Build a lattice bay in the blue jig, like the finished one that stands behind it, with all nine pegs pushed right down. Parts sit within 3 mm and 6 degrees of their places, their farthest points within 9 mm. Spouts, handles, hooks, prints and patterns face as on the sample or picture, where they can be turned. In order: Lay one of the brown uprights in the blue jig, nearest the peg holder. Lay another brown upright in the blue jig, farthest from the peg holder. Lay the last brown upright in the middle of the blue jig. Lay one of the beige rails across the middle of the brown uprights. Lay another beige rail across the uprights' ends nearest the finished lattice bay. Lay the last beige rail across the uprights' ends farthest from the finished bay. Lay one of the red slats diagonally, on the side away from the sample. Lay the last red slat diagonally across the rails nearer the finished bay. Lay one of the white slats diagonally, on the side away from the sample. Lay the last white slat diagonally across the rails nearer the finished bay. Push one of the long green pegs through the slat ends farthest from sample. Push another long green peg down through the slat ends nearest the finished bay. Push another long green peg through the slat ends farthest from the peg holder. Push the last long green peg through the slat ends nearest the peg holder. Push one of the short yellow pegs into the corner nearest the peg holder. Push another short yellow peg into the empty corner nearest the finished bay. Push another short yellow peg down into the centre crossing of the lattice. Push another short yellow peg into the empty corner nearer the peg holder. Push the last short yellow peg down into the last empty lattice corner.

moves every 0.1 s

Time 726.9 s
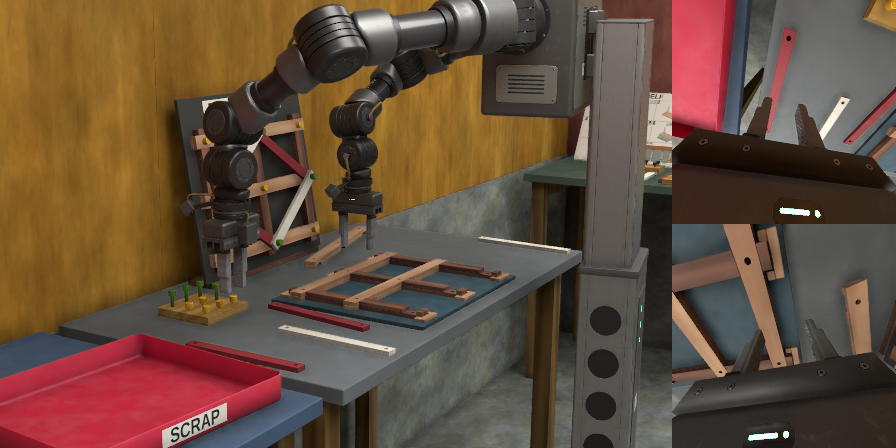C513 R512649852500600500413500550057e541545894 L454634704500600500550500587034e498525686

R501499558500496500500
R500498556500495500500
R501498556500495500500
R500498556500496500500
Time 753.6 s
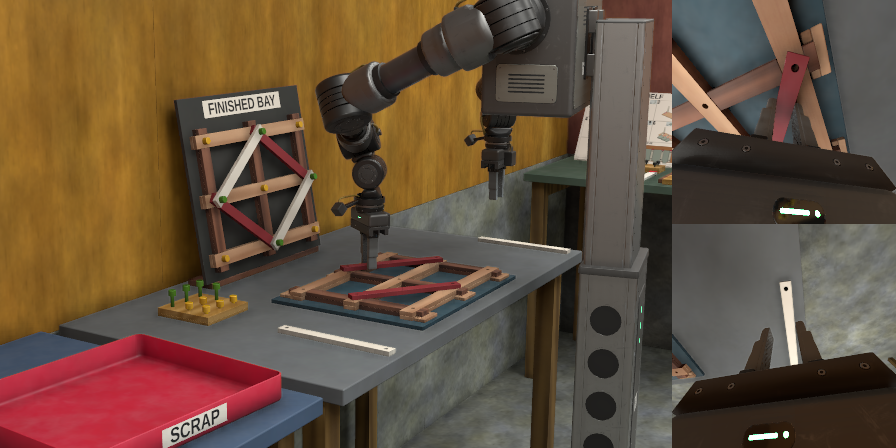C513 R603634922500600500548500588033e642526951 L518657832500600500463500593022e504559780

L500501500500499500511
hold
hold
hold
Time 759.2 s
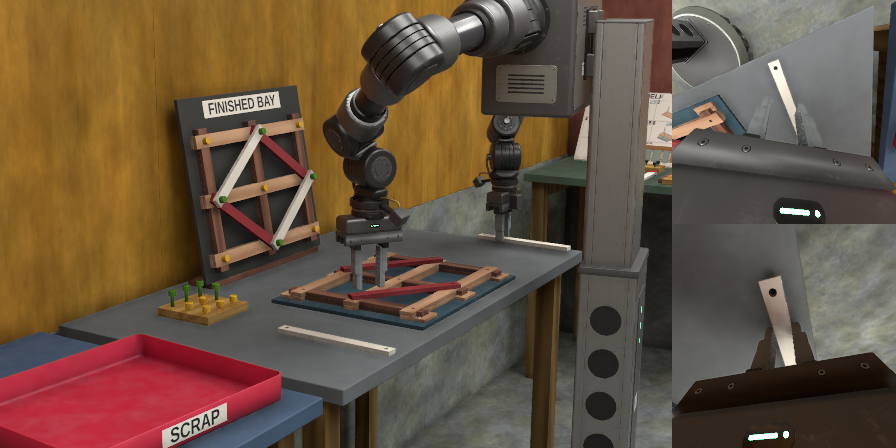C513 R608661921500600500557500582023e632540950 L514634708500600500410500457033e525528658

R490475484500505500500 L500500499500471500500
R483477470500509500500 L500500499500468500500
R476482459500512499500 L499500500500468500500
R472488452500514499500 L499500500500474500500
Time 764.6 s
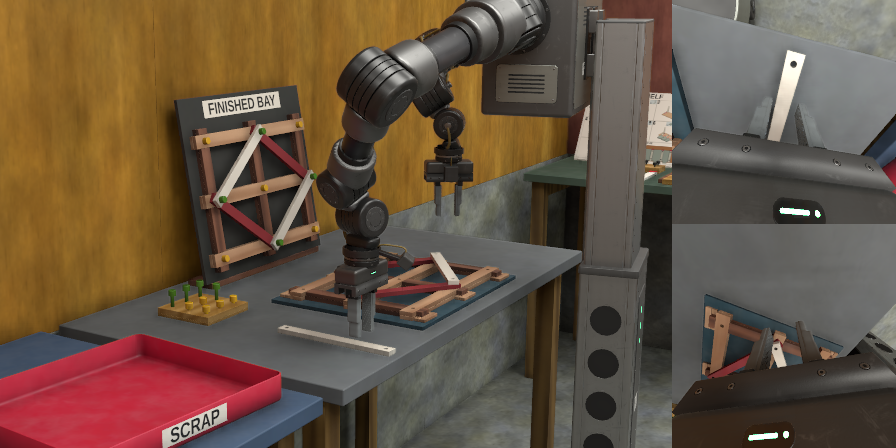C513 R566634869500600500600500507034e561542925 L511657712500600500445500417033e516541669

R501499505
R501499501
hold
hold
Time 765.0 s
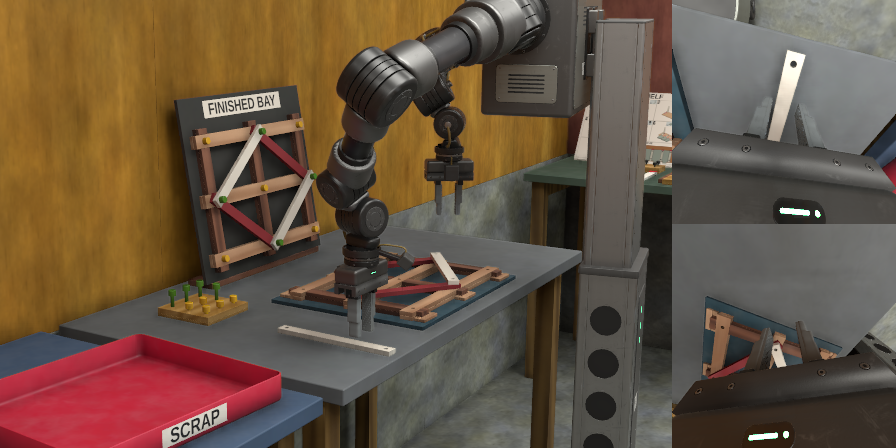C513 R567634870500600500600500507034e562541926 L511657712500600500445500417033e516541669

L500503500
L500508500
L500513500
L500515500
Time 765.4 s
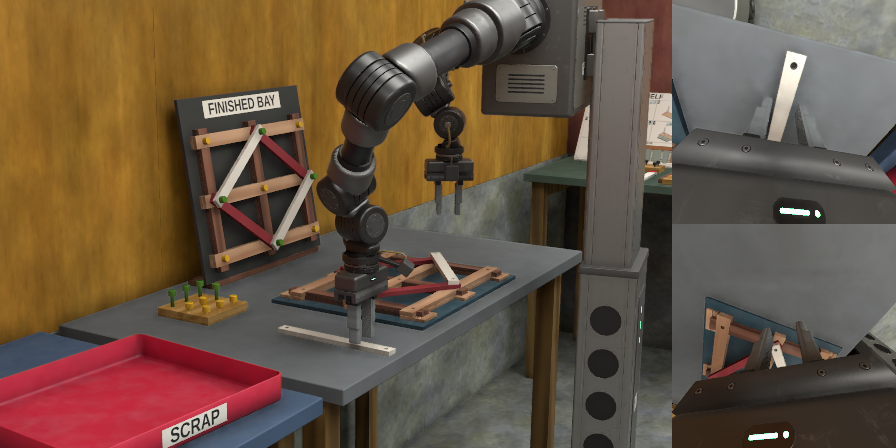C513 R567634870500600500600500507034e562541926 L511661712500600500445500417033e516543670

L500512500
L501508499
R500500500
L500501501
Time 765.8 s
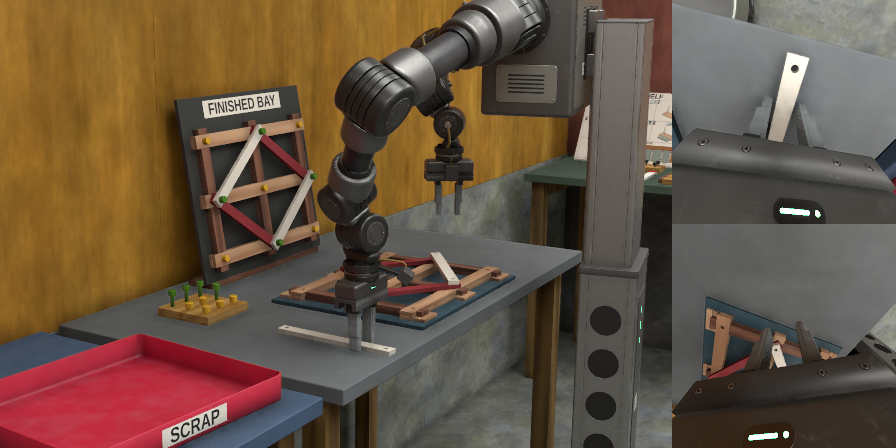C513 R567634870500600500600500506034e562541926 L511664711500600500445500417033e515546671

hold
L500500500500501500467
hold
L500500500500500500500
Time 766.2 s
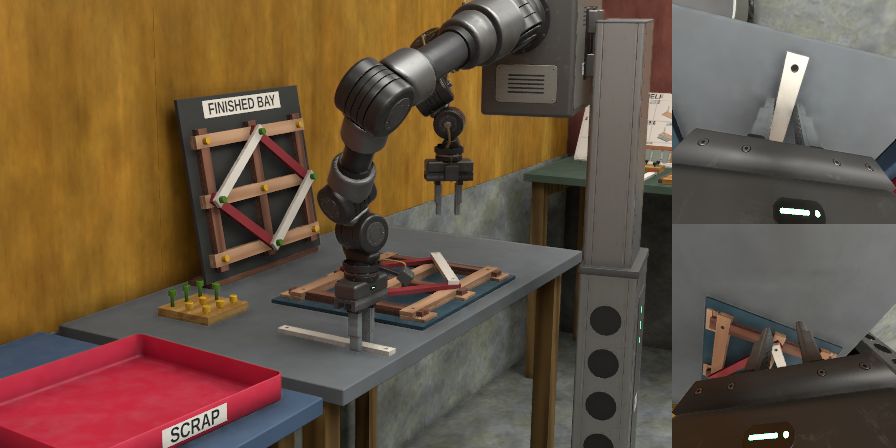C513 R567634870500600500600500506034e562541926 L511664712500600500444500417023e515546671

L500500500
hold
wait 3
L500495500
L500489501
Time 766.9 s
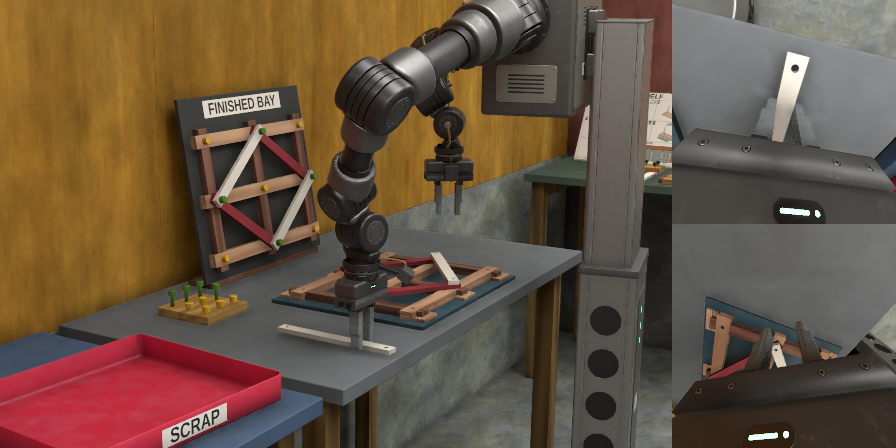C513 R567634870500600500600500506034e562541926 L511663711500600500444500417022e515545671

L499480508500503500500e496489499
L500475518500506500500
L499476533500512500500
L499481546500516500500
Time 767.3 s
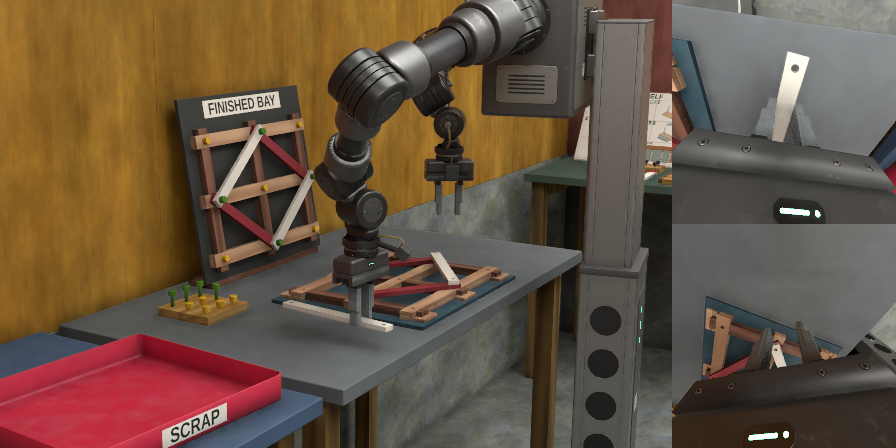C513 R567634870500600500600500507034e562541926 L511653721500600500435500424022e512542672

L498486554500519500500
L499489555500520500500e468509547
L499491556500520500500
L499492555500520500500
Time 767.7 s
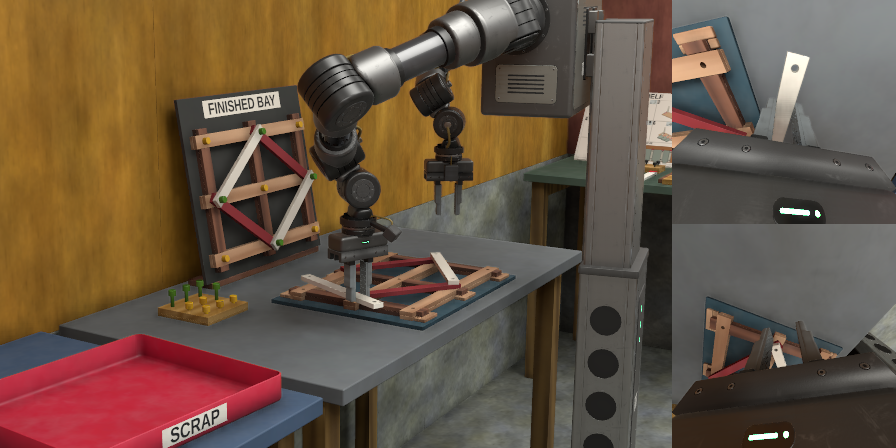C513 R567634870500600500600500506034e562541926 L510649744500600500416500446022e500545690

L499492556500520500500
L499492555500519500500
L499494555500519500500e481502560
L499496554500519500500
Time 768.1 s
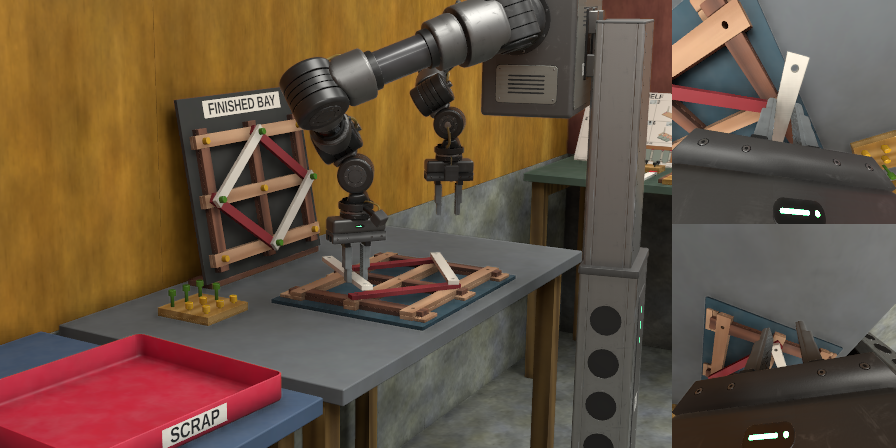C513 R567634870500600500600500506034e562541926 L510646767500600500404500471022e490548713

L499499551500518500500
L500503545500516500500
L500511531500511501500
L500516519501507501500
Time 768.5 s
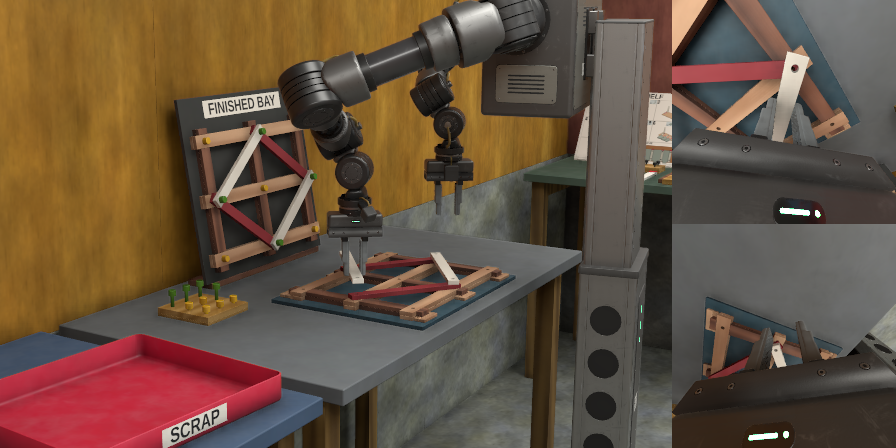C513 R567634870500600500600500507034e562541926 L509649783500600499400500491022e488550733

L500515508501503500500
L500511502
hold
L500502500
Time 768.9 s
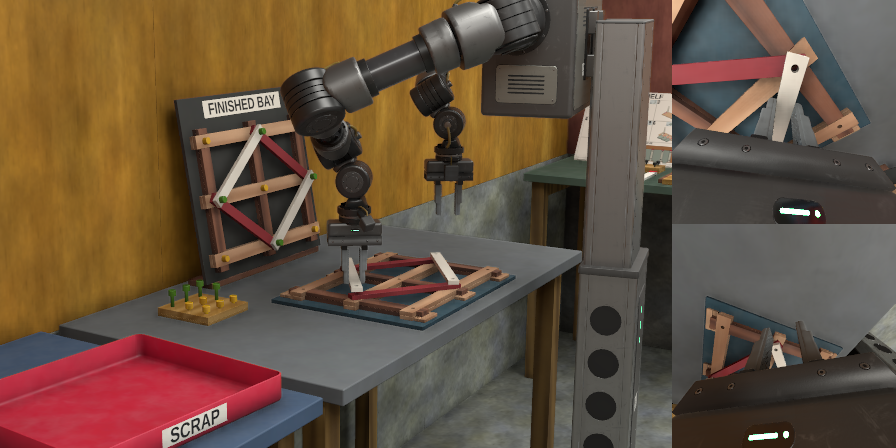C513 R567634870500600500600500507034e562541926 L509653784500600500400500493022e489553735

hold
hold
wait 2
L500499500500501500500
hold
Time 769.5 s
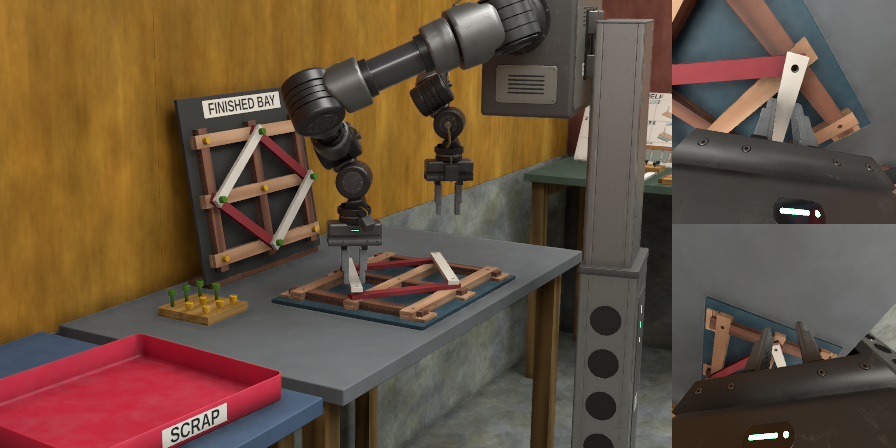C513 R567634870500600500600500506034e562541926 L509653784500600500400500493022e489554735

hold
hold
L500502500
L500505500
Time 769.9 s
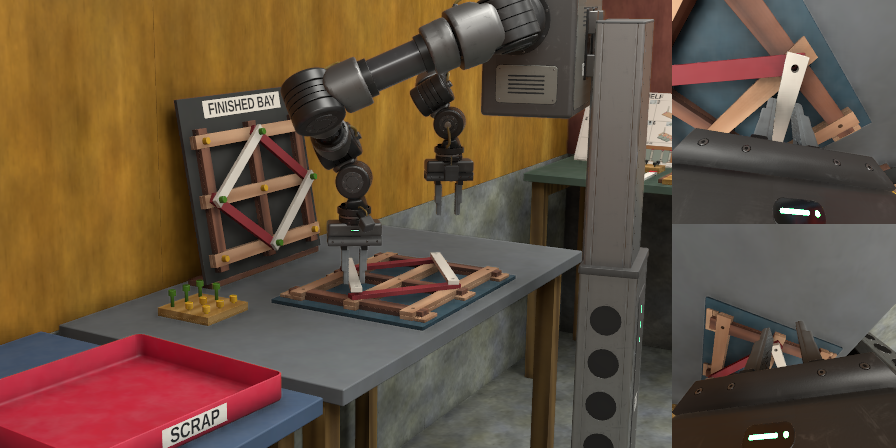C513 R567634870500600500600500506034e562541926 L509653784500600500400500493022e489554735

L501506500
L501504500
hold
L500501499500500500511
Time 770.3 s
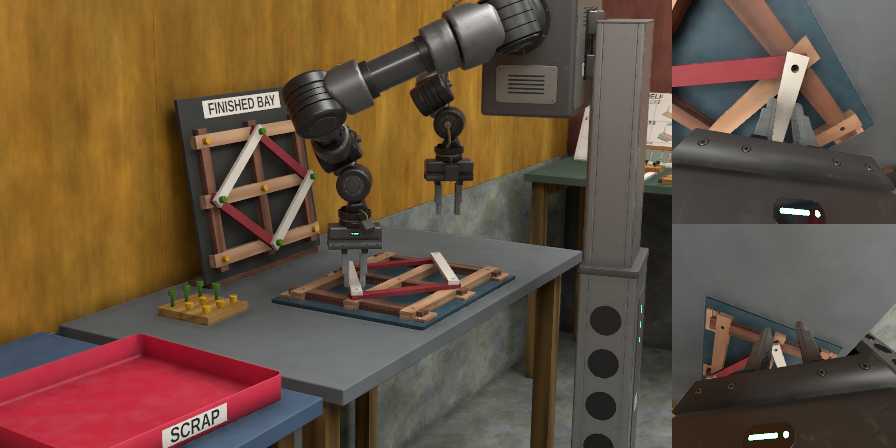C513 R567634870500600500600500506034e562541926 L509655784500600500400500493022e490555735

hold
hold
hold
hold
hold
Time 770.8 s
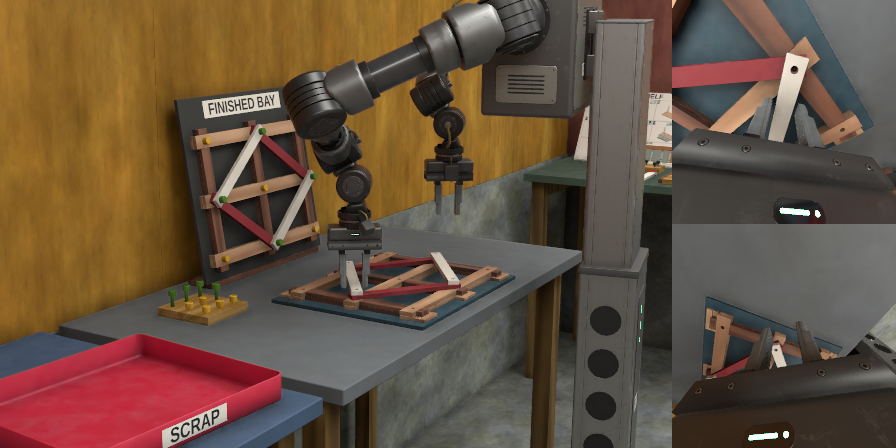C513 R567634870500600500600500506034e562541926 L509655784500600500400500493033e490555735

L500495500
L499489500
L494481499e494484500
L487476498500500500492
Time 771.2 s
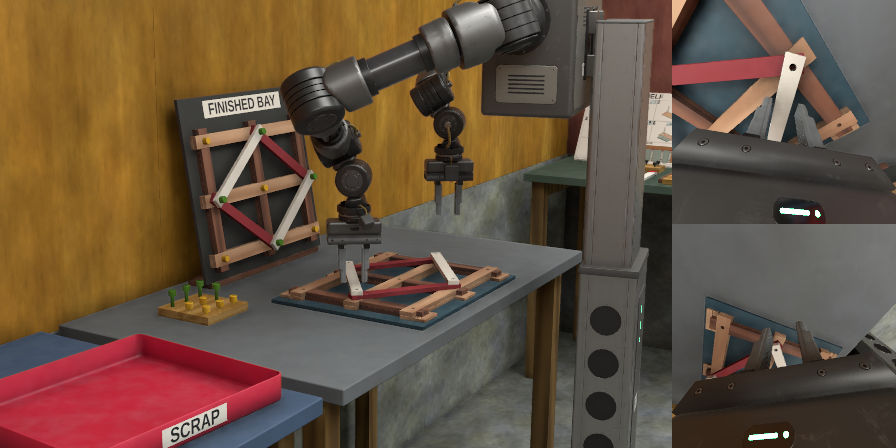C513 R567634870500600500600500507034e562541926 L508651784500600500400500493033e489552734

L471477497
L457482496
L448488495
L445493494
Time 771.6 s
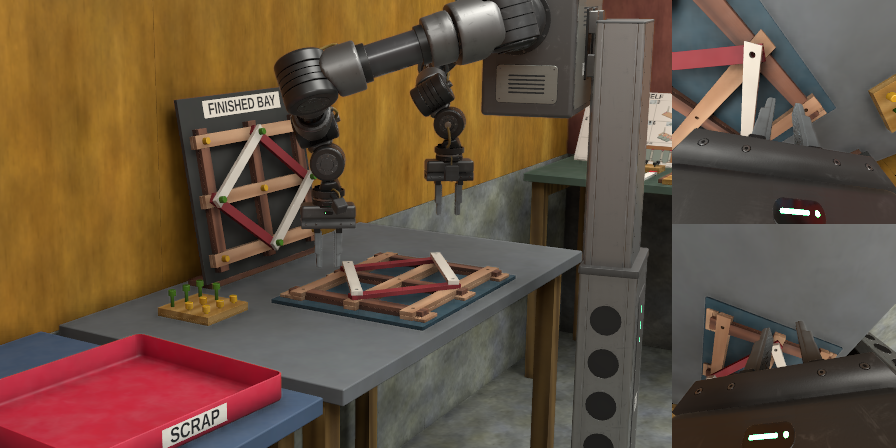C513 R567634870500600500600500506034e562541926 L493643782500600500400500493025e486543730

L445496495e497488499
L445497495e497489504
L445496495e497490509
L445497494
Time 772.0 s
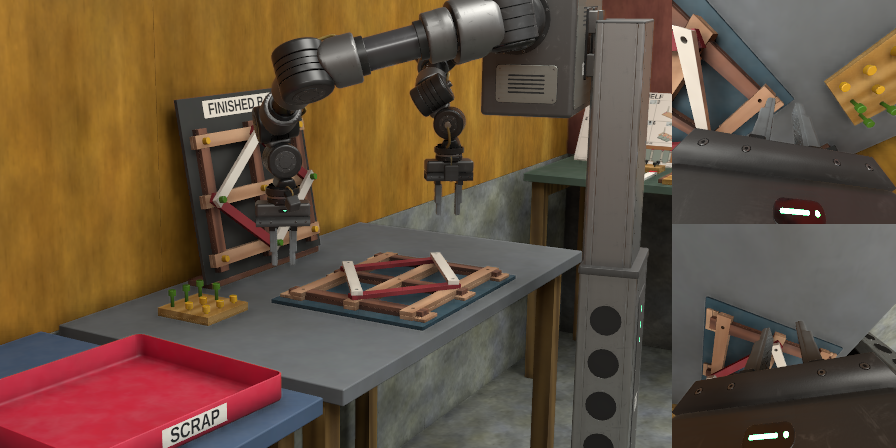C513 R567634870500600500600500506034e562541926 L470642780501600500400501494025e485539731

L445498495
L446501495
L451504495
L458507496
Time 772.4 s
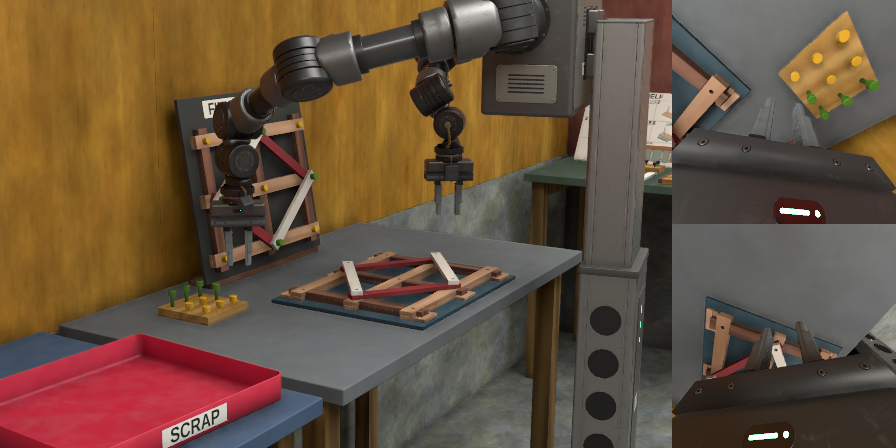C513 R567634870500600500600500506034e562541926 L448642778501600500400501494025e485539741

L469512497
L479515498
L490515499
L496510500
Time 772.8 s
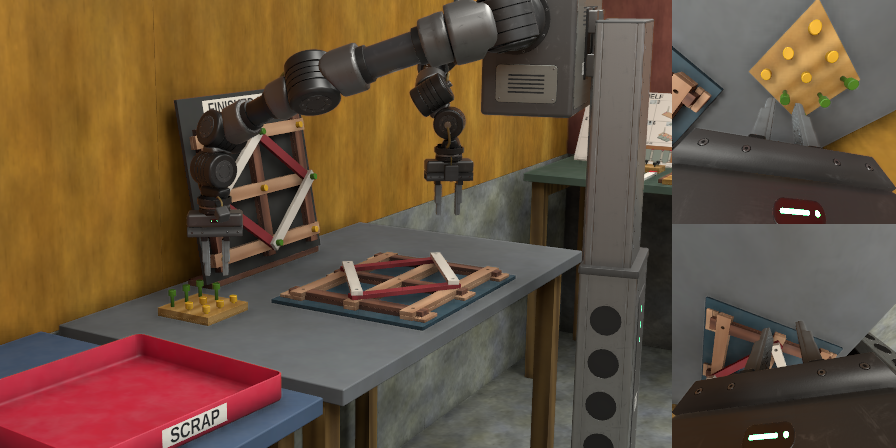C513 R567634870500600500600500506034e562541926 L438647777501600500400501494025e489547757

L500506500
hold
hold
hold
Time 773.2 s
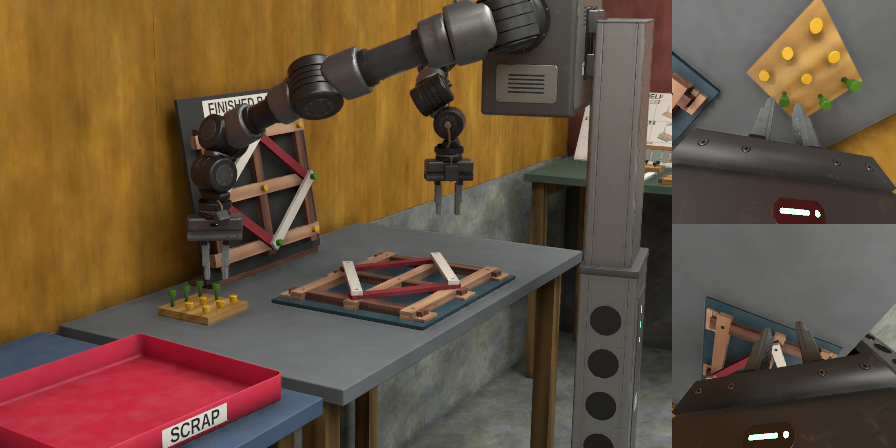C513 R567634870500600500600500506034e562541926 L438649777500600500400500494025e490549758

hold
L500502500
L500505499
L501510499e506510508
L500512500e508513511
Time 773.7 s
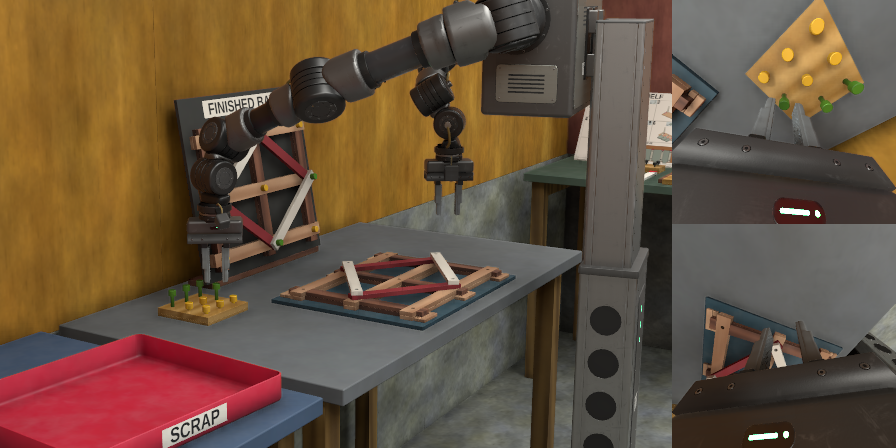C513 R567634870500600500600500506034e562541926 L438651776500600500400500493025e491551760

L499509500e508512510
L500505501
L500502500
L500501500
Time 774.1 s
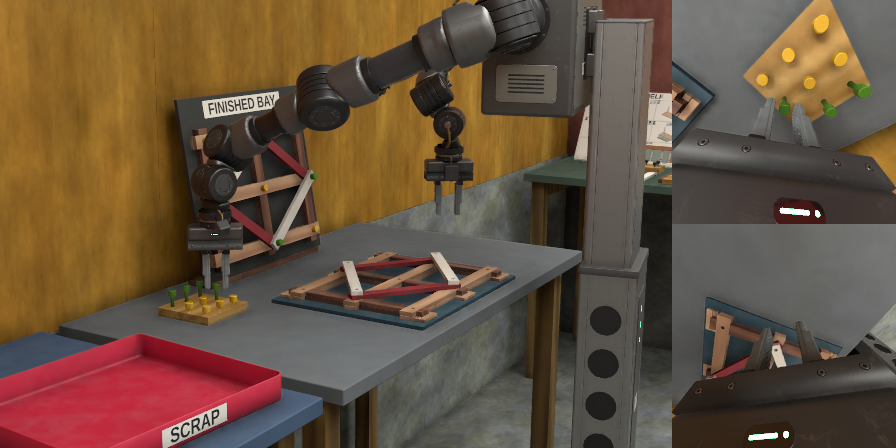C513 R567634870500600500600500507034e562541926 L438653777500600500400500493025e493554763

hold
L500500500500500500475
hold
hold
hold
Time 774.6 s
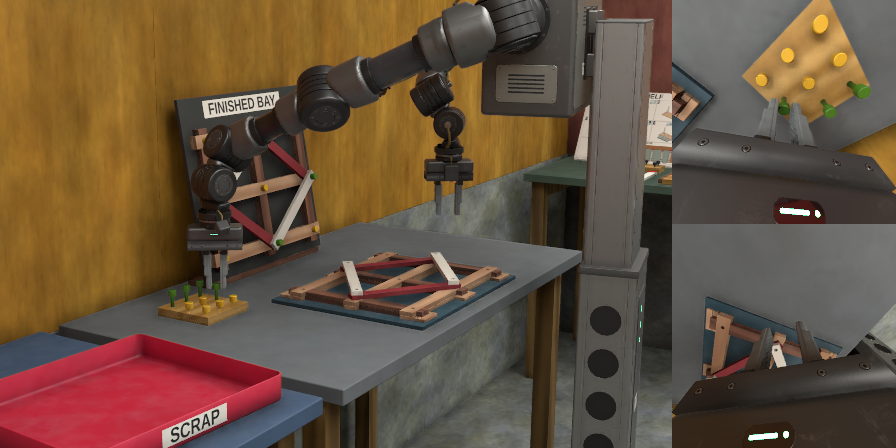C513 R567634870500600500600500506034e562541926 L438653777500600500400500493015e494555763

hold
hold
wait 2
L500495500
L501489499
